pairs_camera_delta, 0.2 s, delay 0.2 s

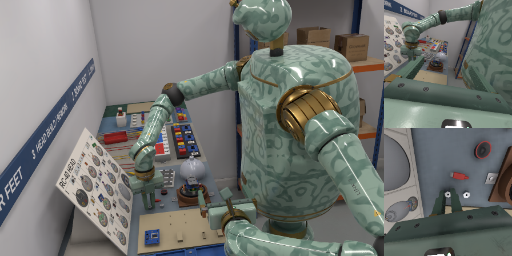R -151 275 1229, 7 92 39, 92 -21 33, 14. L 82 173 922, -13 -36 92, 99 -11 10, 110. Base. Camera 718, -7 -93 -37

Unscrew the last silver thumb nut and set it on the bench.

R: position x=+0 y=+1 z=+0 grip=+10 | L: position x=+0 y=+0 z=+0 rotation rx=+0.0 ry=-0.1 rz=+0.1
